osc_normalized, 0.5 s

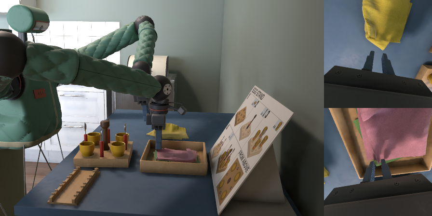R 757 -237 45, 0 0 -100, 19 -98 0, 19. L 640 20 74, 11 1 -99, 14 -99 0, 23. Base. Camera 994 -1276 419, -21 95 -22, 98 22 2

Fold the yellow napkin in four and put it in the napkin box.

[-0.003, 0.000, -0.068, 0.000, 0.000, 0.000, 0.65, 0.000, 0.000, 0.000, 0.000, 0.000, 0.000, 0.59, 0.000, 0.000, 0.000]
